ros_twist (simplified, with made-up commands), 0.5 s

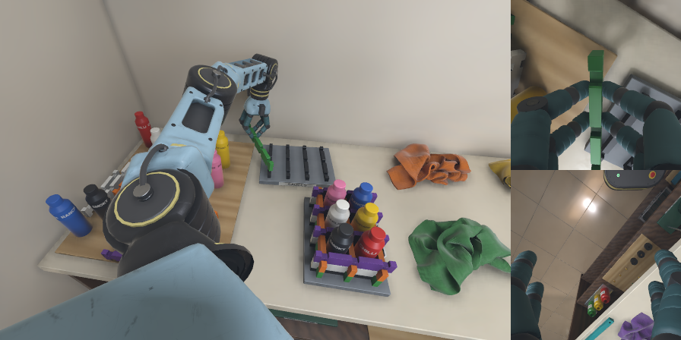R 379 -284 1163, 0 0 -100, 0 100 0, 112, tips 19 -66 131, 19 66 131, -19 66 131, -19 -66 131. L 400 676 971, -15 2 -99, 98 -15 -16, 5, tips 19 10 129, 19 -11 130, -19 -10 130, -19 11 130. Base. Head 62 45. Camera 91 74 1452, 33 63 -70, 88 -47 0

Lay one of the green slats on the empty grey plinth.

right_twist: {linear: {x: 0.000, y: 0.000, z: 0.000}, angular: {x: 0.00, y: 0.00, z: 0.00}}
right_gripper: {position: 0.112}
right_thumb: {thumb_x: 0.000, thumb_y: 0.000, thumb_z: 0.000}
right_index: {index_x: 0.000, index_y: 0.000, index_z: 0.000}
right_middle: {middle_x: 0.000, middle_y: 0.000, middle_z: 0.000}
right_ring: {ring_x: 0.000, ring_y: 0.000, ring_z: 0.000}
left_twist: {linear: {x: 0.042, y: -0.036, z: 0.010}, angular: {x: 0.00, y: -0.06, z: 0.66}}
left_gripper: {position: 0.000}
left_thumb: {thumb_x: 0.000, thumb_y: 0.000, thumb_z: 0.000}
left_index: {index_x: 0.000, index_y: 0.000, index_z: 0.000}
left_middle: {middle_x: 0.000, middle_y: 0.000, middle_z: 0.000}
left_ring: {ring_x: 0.000, ring_y: 0.000, ring_z: 0.000}
cmd_vel: {linear: {x: 0.000, y: 0.000}, angular: {z: 0.000}}
head: {pan: 0.00, tilt: 0.00}
